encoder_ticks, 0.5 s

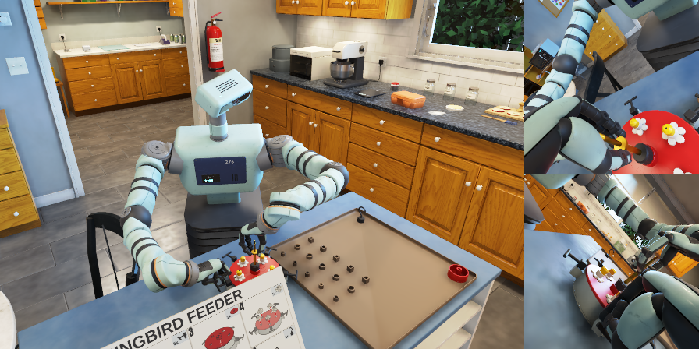R joints 84 24 -40 44 -98 112 60, 579 2 41, -19 37 -91, -41 81 42, 0, tips 18 37 68, 14 40 105, 5 37 63. L joints 99 50 -65 75 160 -105 -39, 547 90 112, 0 0 -100, 49 87 1, 12, tips 12 -22 105, 21 -47 106, 5 -45 105. Torso joints 155. Base. Camera 1341 47 752, -89 8 -45, 9 100 -1
3007,2322,1589,2553,933,3317,2736,0,18,37,68,14,40,105,5,37,63,3171,2614,1304,2897,3863,859,1609,12,12,-22,105,21,-47,106,5,-45,105,155,0,0,2048

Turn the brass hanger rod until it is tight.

3007,2321,1589,2552,933,3317,2736,0,18,37,67,14,40,104,5,37,63,3171,2614,1304,2897,3864,858,1609,28,12,-13,104,20,-59,106,5,-59,105,155,0,0,2048
